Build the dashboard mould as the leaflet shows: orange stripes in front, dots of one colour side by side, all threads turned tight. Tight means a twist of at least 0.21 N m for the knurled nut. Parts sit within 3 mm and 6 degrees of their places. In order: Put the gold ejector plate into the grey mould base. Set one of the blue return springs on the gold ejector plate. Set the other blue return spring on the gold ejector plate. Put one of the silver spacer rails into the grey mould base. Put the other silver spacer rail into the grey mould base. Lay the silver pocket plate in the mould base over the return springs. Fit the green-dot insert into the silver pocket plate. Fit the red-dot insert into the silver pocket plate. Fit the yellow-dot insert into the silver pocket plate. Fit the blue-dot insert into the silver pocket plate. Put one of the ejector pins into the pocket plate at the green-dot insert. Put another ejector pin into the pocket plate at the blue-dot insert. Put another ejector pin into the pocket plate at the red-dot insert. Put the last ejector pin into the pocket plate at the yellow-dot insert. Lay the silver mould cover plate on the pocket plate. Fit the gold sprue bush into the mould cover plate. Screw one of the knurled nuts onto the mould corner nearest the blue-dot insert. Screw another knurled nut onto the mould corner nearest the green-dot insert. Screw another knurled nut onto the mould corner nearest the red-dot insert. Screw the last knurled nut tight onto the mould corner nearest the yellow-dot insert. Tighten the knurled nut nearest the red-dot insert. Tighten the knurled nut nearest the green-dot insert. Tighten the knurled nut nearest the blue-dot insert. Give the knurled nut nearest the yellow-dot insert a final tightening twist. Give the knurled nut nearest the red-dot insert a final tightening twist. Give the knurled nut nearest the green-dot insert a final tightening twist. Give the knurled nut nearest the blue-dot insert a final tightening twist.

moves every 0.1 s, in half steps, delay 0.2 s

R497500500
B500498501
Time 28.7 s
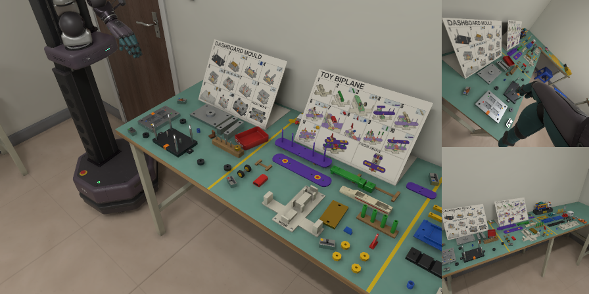C539 R391653616500600500580500440096t515488623i521606624m504606625r487607622l472604602e310554678

B500494505
B501488511
B502482517
R497498497 B503475522
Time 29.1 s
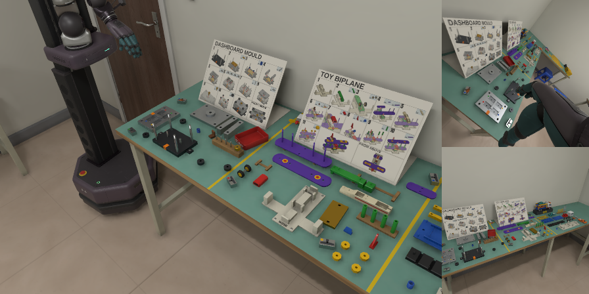C539 R391653616500600500581500441096t515488623i521606624m504606625r487607622l472604602e309554677

B503469527
B503464532
B504459537
B505454542
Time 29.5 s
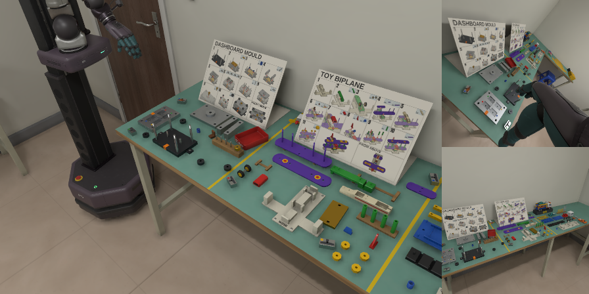C539 R391653613500600500585500447096t515488623i521606624m504606625r487607622l472604602e305554670

B506449546
B506445550
B507441553
B508437557
